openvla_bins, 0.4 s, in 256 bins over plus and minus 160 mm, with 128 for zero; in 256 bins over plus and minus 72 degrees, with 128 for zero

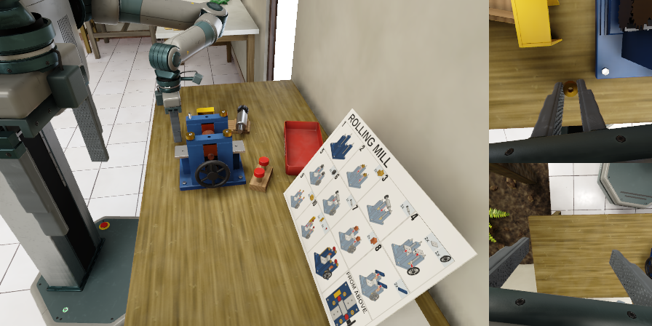R -219 29 425, 0 78 62, 2 -62 78, 128. L -219 -89 1045, 0 78 62, 24 61 -76, 21. Base. Camera 1424, 0 -79 -62

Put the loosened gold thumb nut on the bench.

128 128 128 128 128 128 255 128 142 139 128 129 129 23 128 128 128
